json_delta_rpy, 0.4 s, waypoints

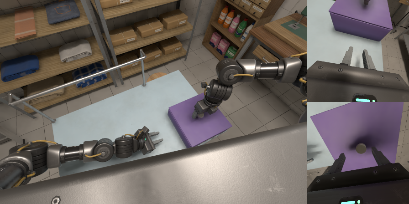R 368 -320 144, 0 4 -100, 23 -97 -4, 80. L 310 -83 79, 21 -78 -59, -97 -25 0, 30. Base. Head -12 60. Camera 115 -14 798, 49 -10 -87, -21 -98 0

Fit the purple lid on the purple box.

{"right": {"position": {"x": 0.8, "y": -1.9, "z": 8.6}, "rotation": {"roll": -0.2, "pitch": 0.2, "yaw": 0.3}}, "left": {"position": {"x": 0.0, "y": -0.2, "z": -0.5}}, "head": {"pan": -0.1, "tilt": -0.1}}
